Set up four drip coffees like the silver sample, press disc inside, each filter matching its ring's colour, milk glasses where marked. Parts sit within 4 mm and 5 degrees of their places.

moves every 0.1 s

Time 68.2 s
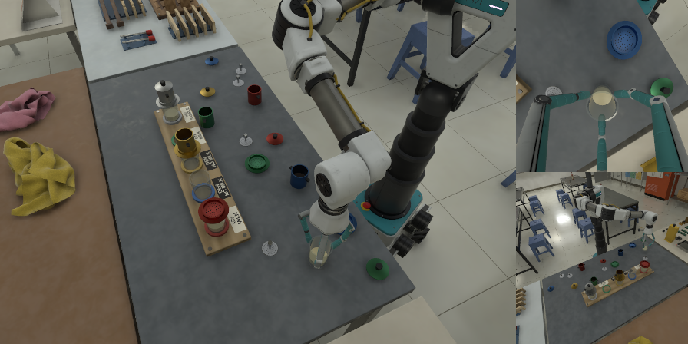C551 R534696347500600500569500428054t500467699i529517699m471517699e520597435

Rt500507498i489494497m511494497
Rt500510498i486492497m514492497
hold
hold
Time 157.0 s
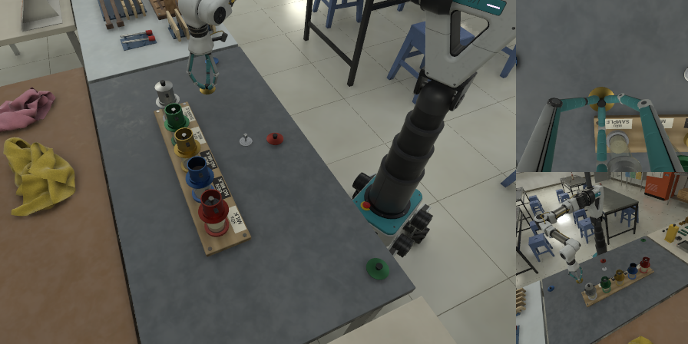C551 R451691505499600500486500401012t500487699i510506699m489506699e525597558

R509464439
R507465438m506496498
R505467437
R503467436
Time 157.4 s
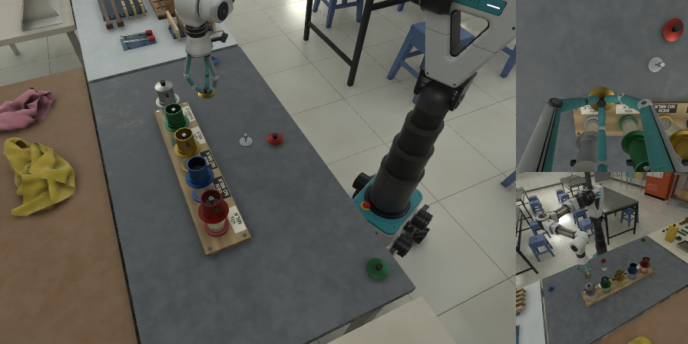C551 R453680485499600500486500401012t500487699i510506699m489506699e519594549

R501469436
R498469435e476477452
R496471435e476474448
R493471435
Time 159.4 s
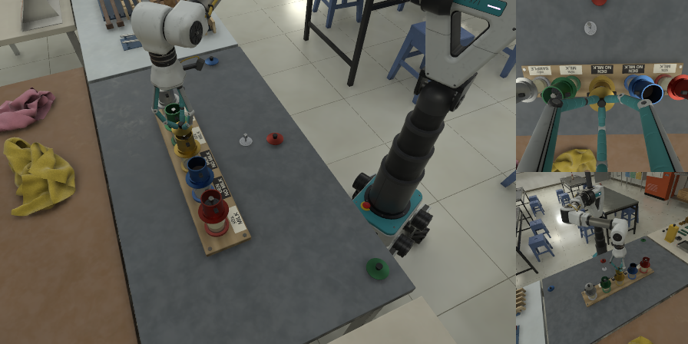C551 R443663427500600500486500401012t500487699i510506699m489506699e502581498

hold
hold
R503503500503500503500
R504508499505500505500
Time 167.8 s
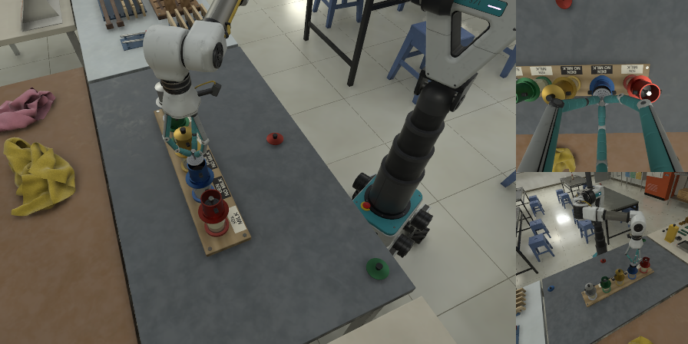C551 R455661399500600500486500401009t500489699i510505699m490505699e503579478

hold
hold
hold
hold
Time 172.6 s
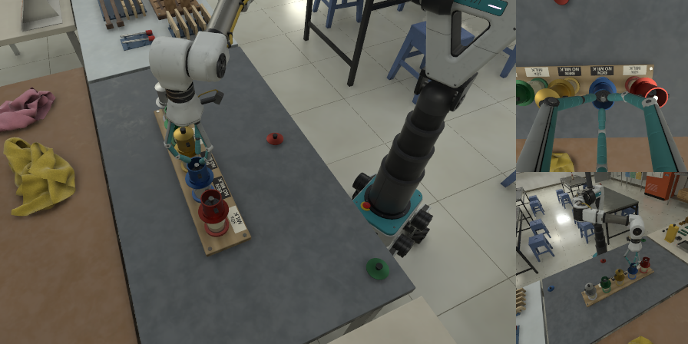C551 R456666400500600500486500401031t500478700i519511699m481511699e503580480

R536496537
R545507547e498500563
R550514551e500505563
R551519552e503509562
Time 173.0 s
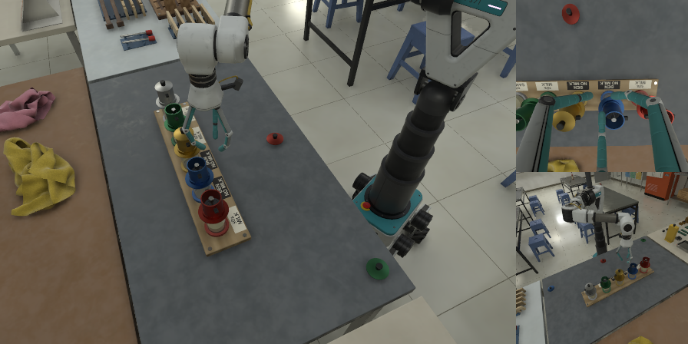C551 R468667413499600500486499401041t500473700i523513699m477513699e502580499

R551523551e506511560
R550526551
R550528550
R550530549
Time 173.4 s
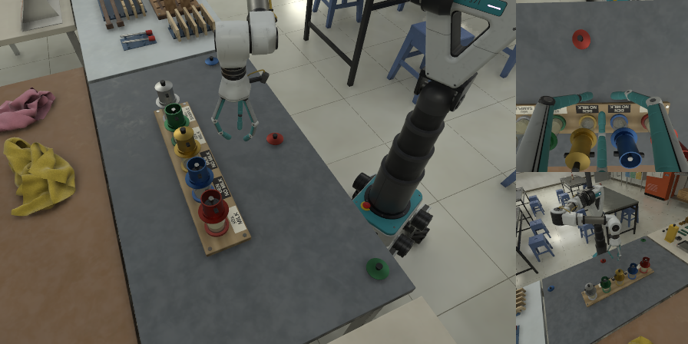C551 R482674428499600500486499401041t500473700i523513699m477513699e505584518

R549532549
R548534548
R546536547
R544539545
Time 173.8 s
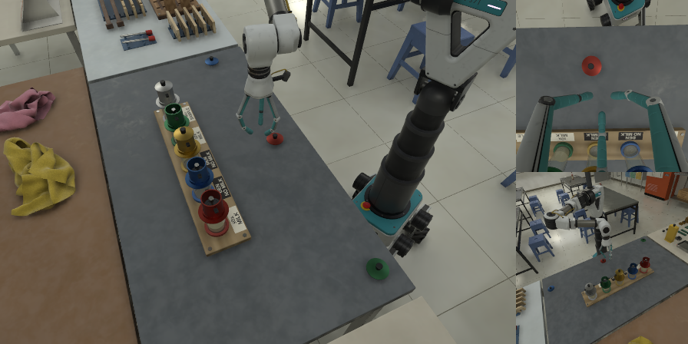C551 R497685443499600500486500401041t500473700i523513699m477513699e510591534

R540540540
R530538530
R520531518
R510520509
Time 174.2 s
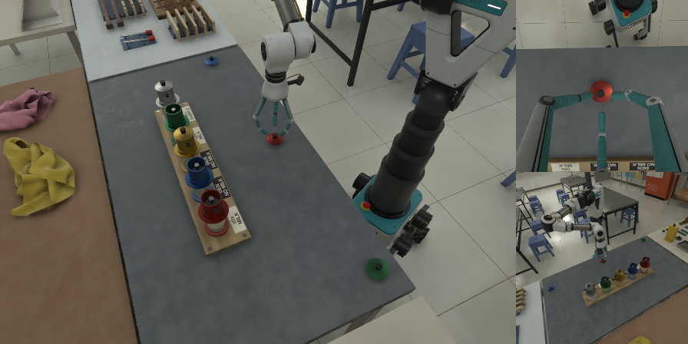C551 R510699456499600500486500401041t500473700i523513699m477513699e514596543

R505510503
hold
hold
hold
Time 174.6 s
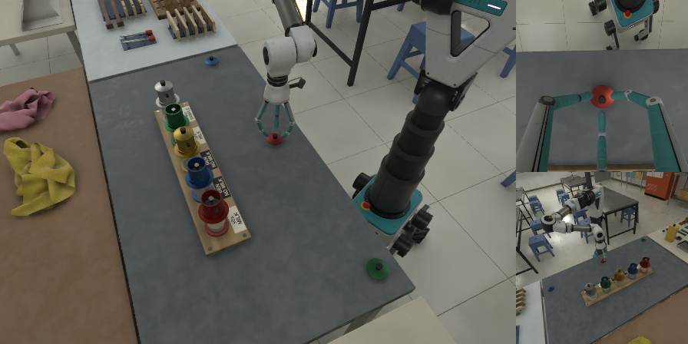C551 R511702457500600500486500401041t500473700i523513699m477513699e514597543

hold
hold
R501499499
R500499499
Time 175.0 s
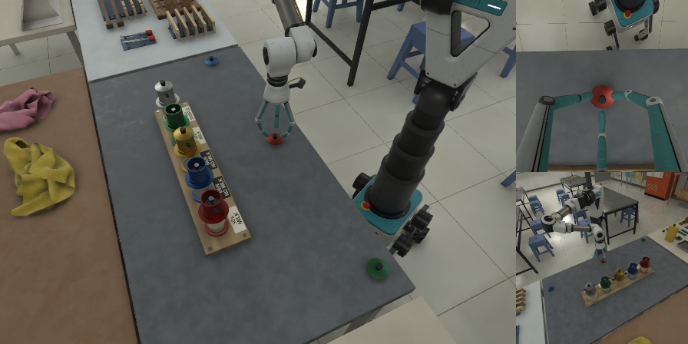C551 R510702457500600500486500401041t500473700i523513699m477513699e514597543

hold
hold
hold
R501505500t500504500i498499500m502499500
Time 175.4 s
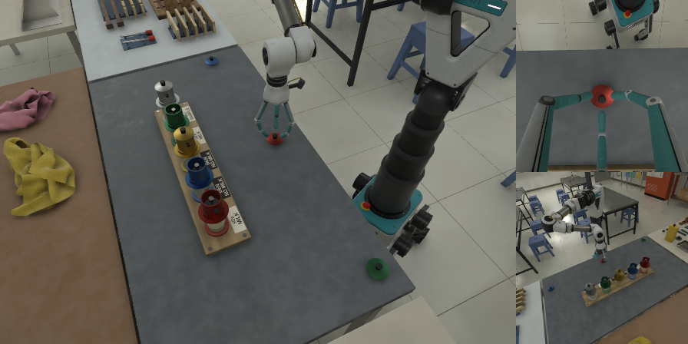C551 R510702457500600500486500401041t500473700i523513699m477513699e514597542

R501512500t500509500i493496500m507496500
R501513500t500513500i490494500m510494500
R502510500t500512500i490494500m510494500
Rt500506500i496498500m504498500
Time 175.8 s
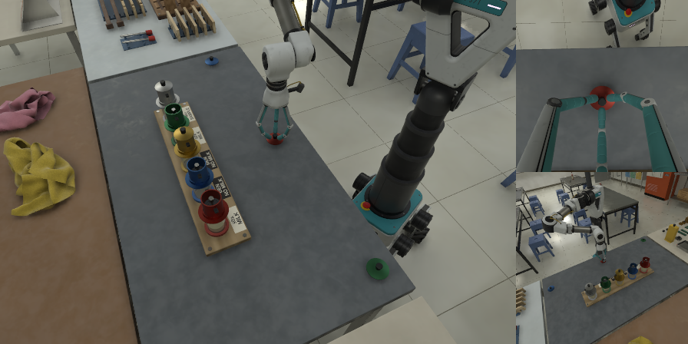C551 R510706457500600500486500401017t500486700i514508699m486508700e514598541

Rt500503500i496498500m504498500
Rt500503499i497498499m503498499
Rt500507497i492495497m509495497
Rt500511496i487493495m513493495
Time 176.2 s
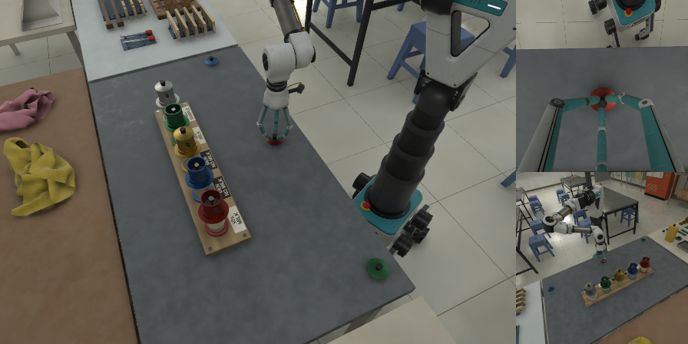C551 R510706457500600500486500401013t500489700i512507699m488507700e513598541

Rt500511496i487492494m514492494
hold
Rt500509497
R500494498t500508497i489494496m511494496
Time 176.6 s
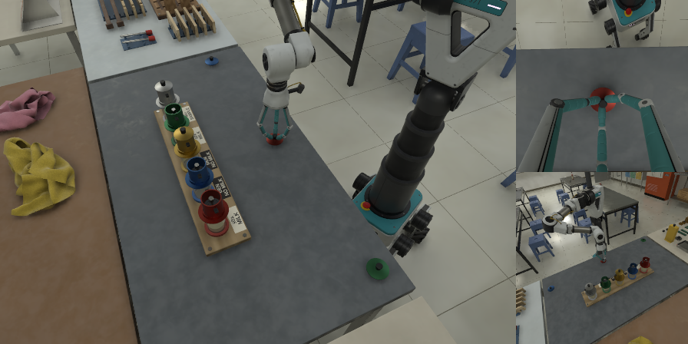C551 R510706457500600500486500401011t500490699i511506699m489506699e513598541

R499485495t500507498i490495497m509495497
R494474486t500506498i491496497
R488465473t500505498i492496497m508495497
R482460461
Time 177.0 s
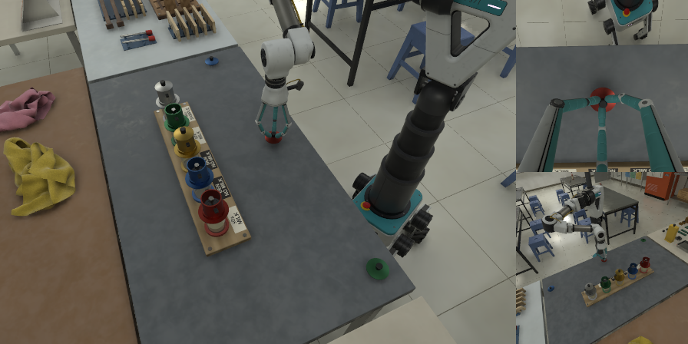C551 R508700453500600500486499401011t500490699i511507699m489507699e513596540

R478459452i493496497m507496497
R476460448t500505499e481482456
R475462446t500504499i493497498e483481453
R475463445e485481449
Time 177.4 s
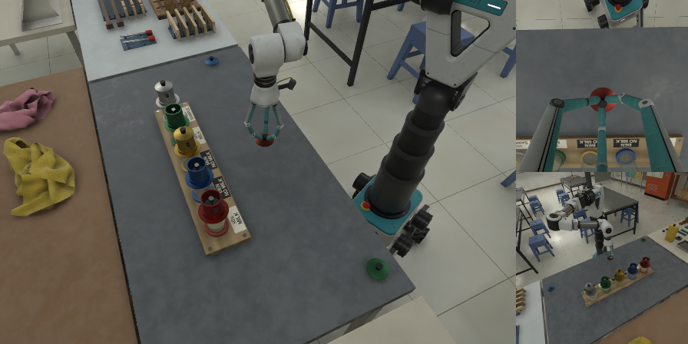C551 R500688438500600500486500401012t500490699i511507699m489506699e506591526

R474465444m507497498e487483448
R474466444e490482449
R473467444
R474469443
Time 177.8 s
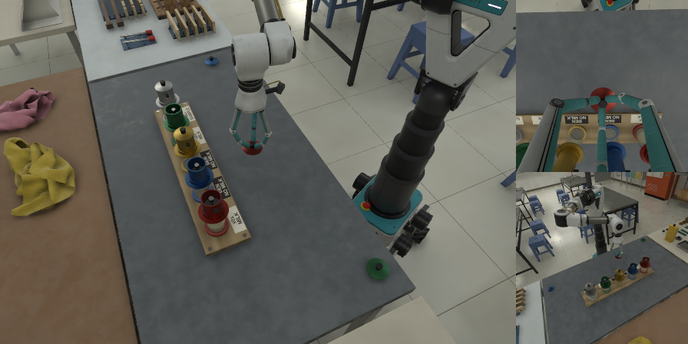C551 R491677420500600500486500401012t500490699i511507699m489507699e502585509

R473470442
R473471442
R473472442e503489441
R473473441
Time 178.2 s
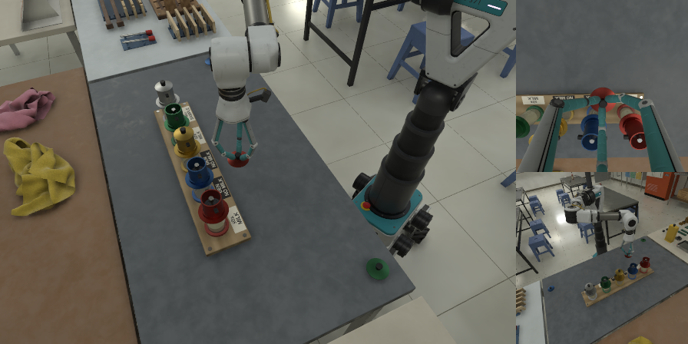C551 R481668401500600500486500401012t500490699i511507699m489507699e502581490

R472475441
R473479441
R473484442
R477492450
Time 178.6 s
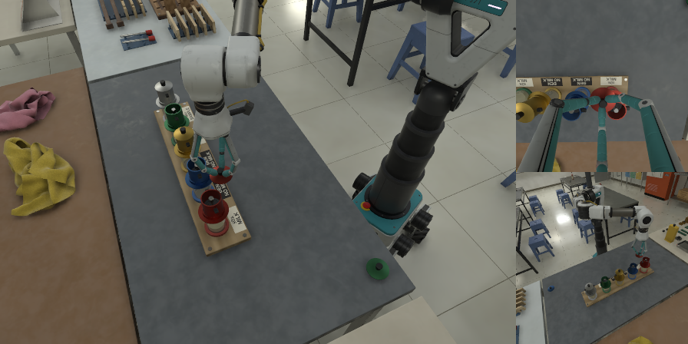C551 R473662384500600500486500401012t500490699i511507699m489507699e505580468

R484500463
R491506479
R496506491e506505482
R498504498
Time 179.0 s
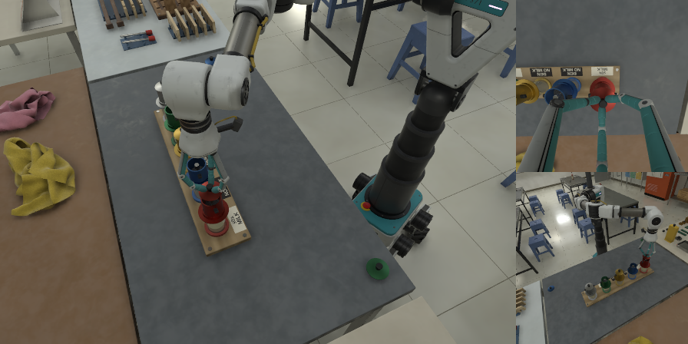C551 R467662372500600500486500401012t500490699i511507699m489507699e509583455

hold
R501500500
hold
hold
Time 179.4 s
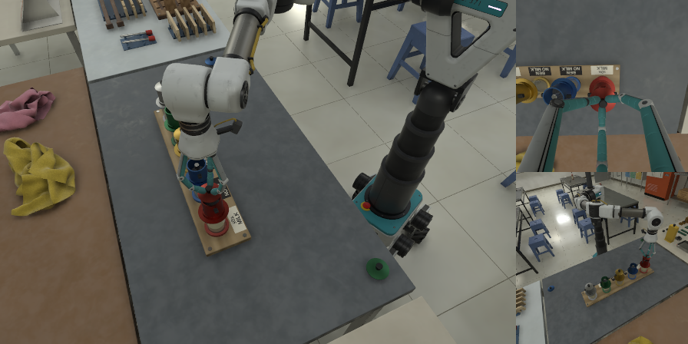C551 R466663372500600500486500401012t500490699i511507699m489507699e510583454

hold
hold
R503498501
hold
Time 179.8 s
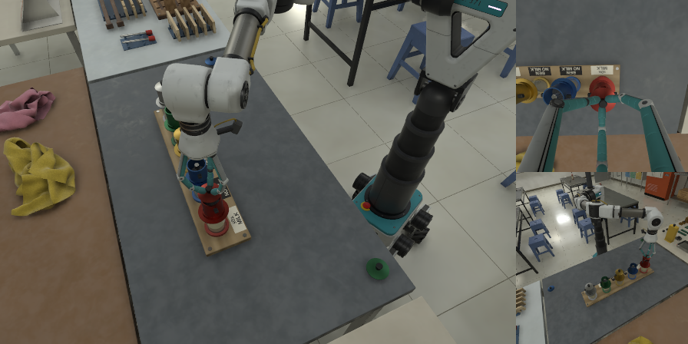C551 R466663372500600500486500401012t500490699i511507699m489507699e509583454

hold
hold
hold
R501504501498500497500
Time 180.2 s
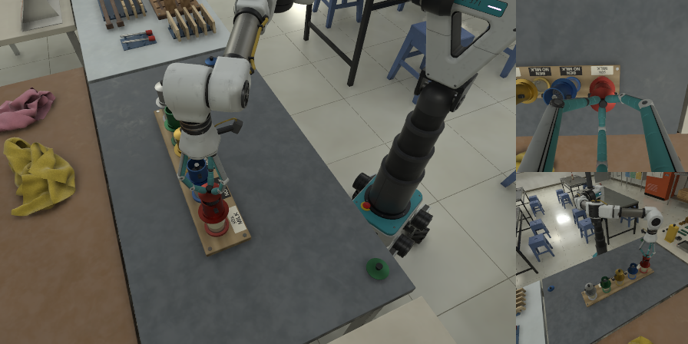C551 R467663372500600500486500401012t500490699i511507699m489507699e509583455

R501508501496500494500
R500511502494500493500
R499510502495500494500
R499506502496500496500
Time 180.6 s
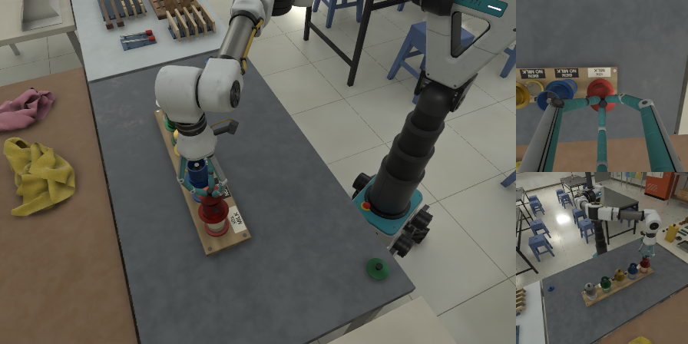C551 R467667372506600495486496401012t500490699i511507699m489507699e508586456

R500502502
R501501502500500500500
R501500501502500502500
R503501500503500504500
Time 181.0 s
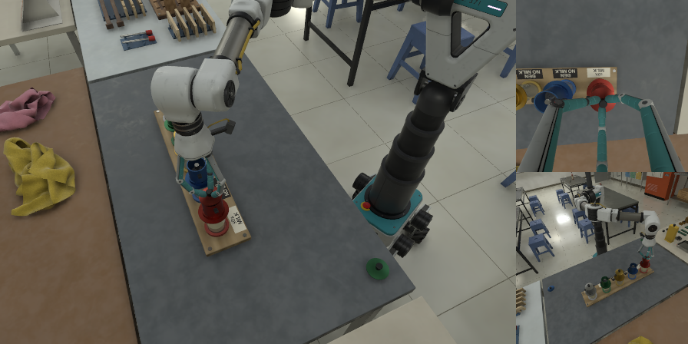C551 R466667373508599493486495401012t500490699i511507699m488507699e508586457

R504501499504500506500
R504501499504500506500
R504501499504500506500
hold
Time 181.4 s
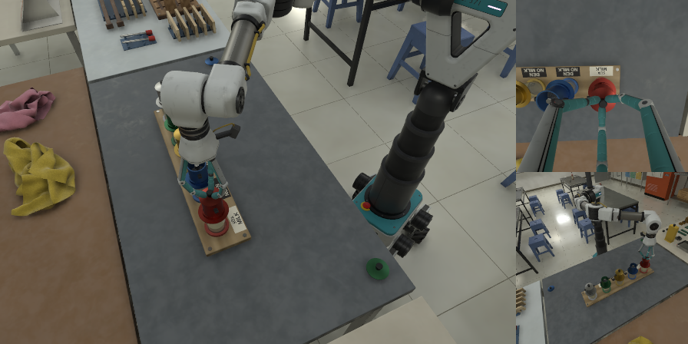C551 R466668373502600498486498401012t500490699i511507699m489507699e509586455

R503500499502500502500
hold
hold
hold
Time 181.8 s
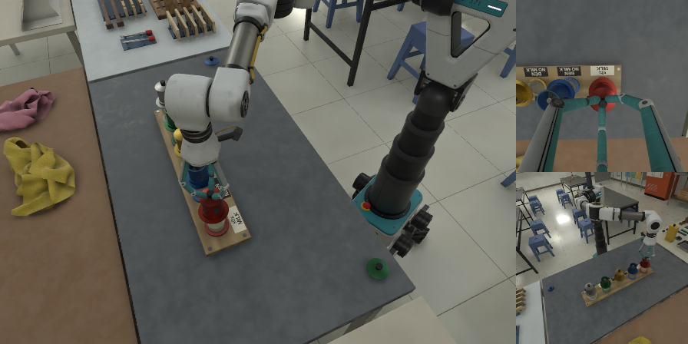C551 R466669372500600500486500401012t500490699i511507699m489507699e509586454

Rt500502499i495497498m506498498
R502499500t500501500i498499500m502499500
Rt500499500i501500500m499500500
R502498500t500499500i501501500m499501500
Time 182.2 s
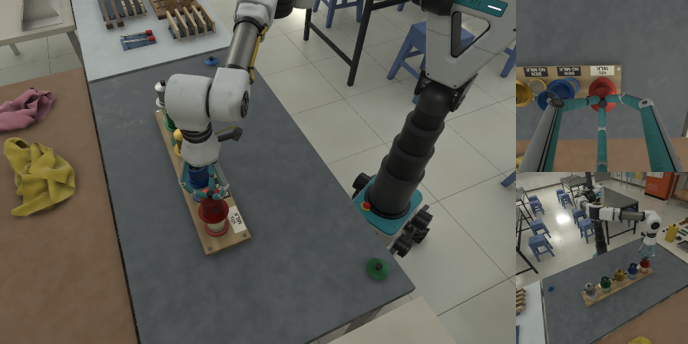C551 R467669372500600500486500401013t500489699i512507700m488507700e509586454

R502497501t500498500i502501500m498501500
R502495501t500497500i502502500m498501500
R503486500t500493500i505503500m495503500
R506477499t500488500i509505500m491505500
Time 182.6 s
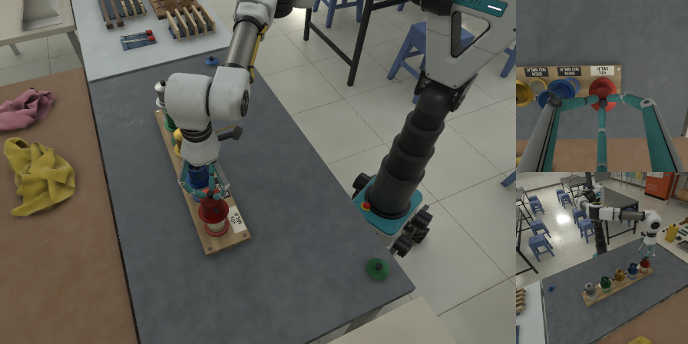C551 R467668372500600500486500401021t500485699i515509699m485509700e509585455

R520474495t500489500m492505500e501486500
R536478490t500493500i505503500m495503500e501486501
R553489485e501489501
R564498482e502491497
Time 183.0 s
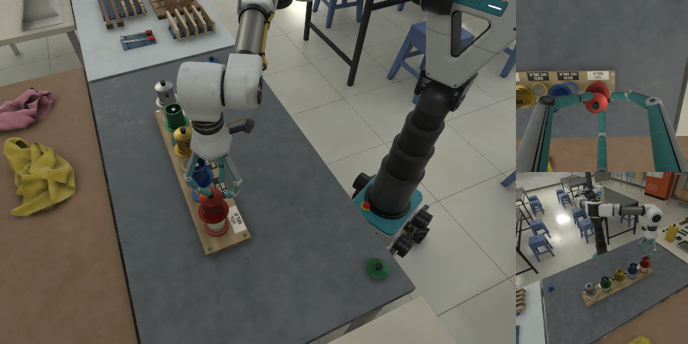C551 R475661370500600500486500401040t500473699i523513700m477513700e509581456

R569507481
R571512480
R571515480
R570518480e508504482
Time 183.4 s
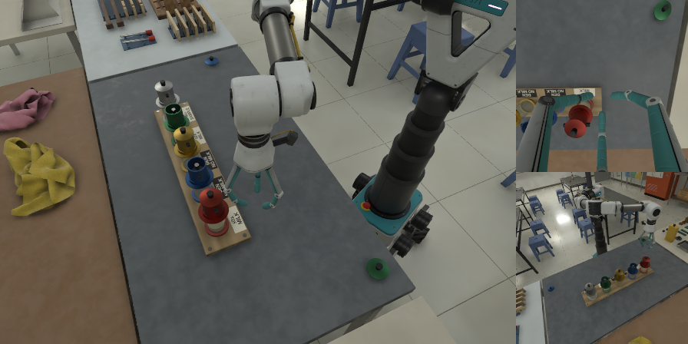C551 R497664363499600500486500401041t500473699i523513700m477513700e510579453

R570520480
R569522480
R569522481
R568524481
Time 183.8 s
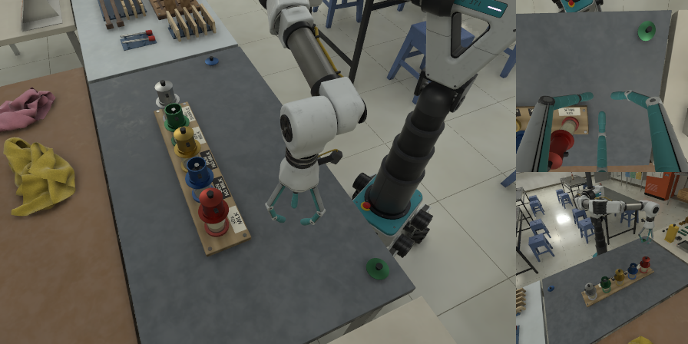C551 R519671356499600500486500401041t500473699i523514700m477513700e514581446

R568525481e517510471
R567527481
R566528481
R566530481
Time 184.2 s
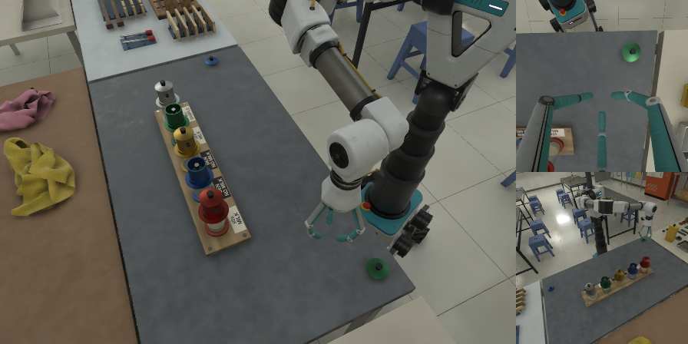C551 R537679350500600500486500401041t500473699i523514700m477513700e520585436

R566531481e526517468
R564532482
R562534483
R556537485
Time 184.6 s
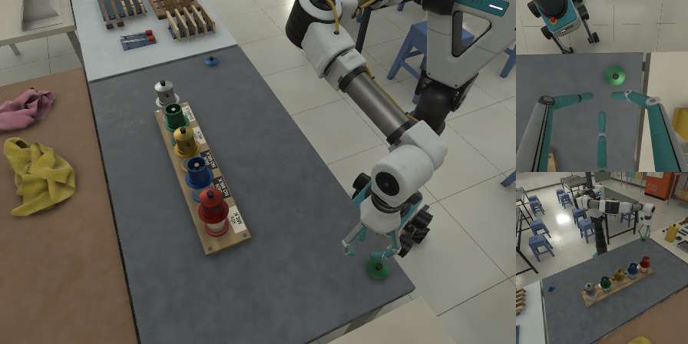C551 R560691343500600500486500401041t500473699i523514700m477513700e529591425

R542535488
R527530492
R513518496
R506509499
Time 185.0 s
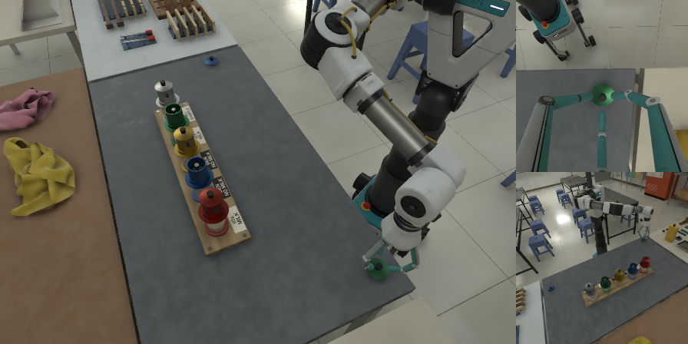C551 R571701340500600500486500401041t500473699i523514700m477513700e536598419

hold
hold
hold
hold
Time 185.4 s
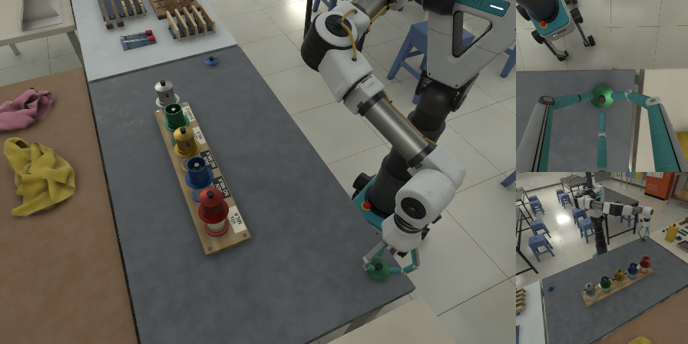C551 R572702340500600500486500401041t500473699i523514700m477513700e536598419

hold
hold
R500499500
hold
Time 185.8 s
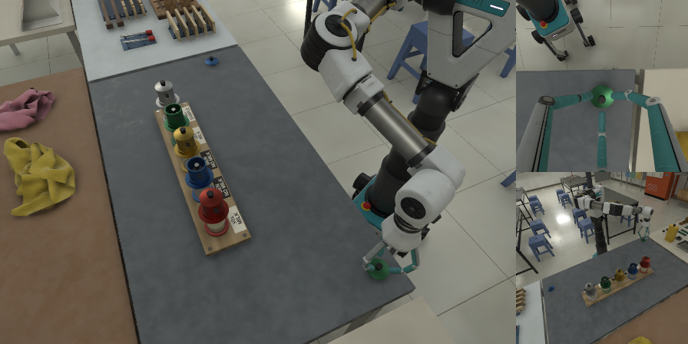C551 R572702340500600500486500401041t500473699i523514700m477513700e536598419

hold
hold
hold
R502507500t500505500i495497500m505497500
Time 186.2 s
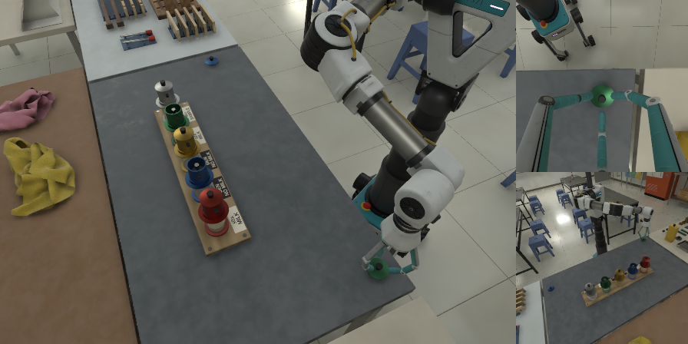C551 R571702340500600500486500401041t500473699i523514700m477513700e535598419

R501513500t500511500i490494500m510494500
R502514501t500512500i490494500m511494500e504507497
R501510500t500511500i491494500m510494500
Rt500504499i494497498m506497498
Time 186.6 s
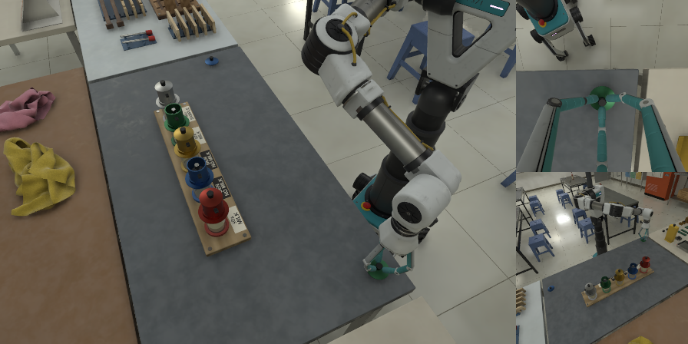C551 R571706340500600500486500401015t500487699i512507700m488507700e536600418

Rt500507497i489494496m510494496
Rt500510496i486492494m513492494
hold
Rm512493495
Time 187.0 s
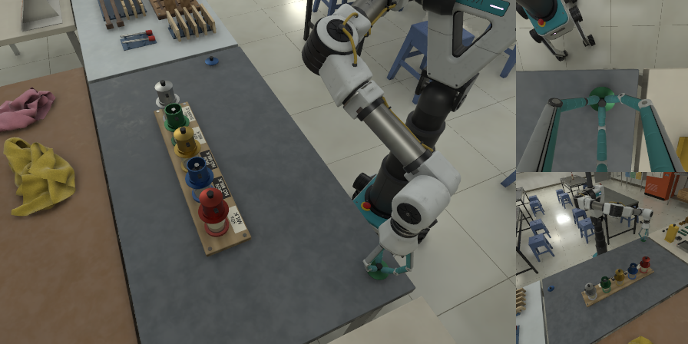C551 R571706340500600500486500401011t500488698i511506699m490506699e536600418

hold
Ri488492495
hold
R499494502t500507498i490493496m510495496
